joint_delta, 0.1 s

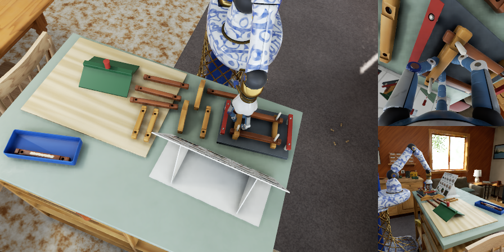R joints 7 33 7 113 -6 35 -76, 485 -7 56, 0 1 -100, 17 99 1, 31, tips 0 -12 148, 23 18 147, -23 17 146. Torso joints 573. Base. Camera 1100 -248 1022, -51 4 -86, -4 100 7

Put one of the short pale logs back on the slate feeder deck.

R500502500500500497500485t500502499i500498500m500498500 B500500500
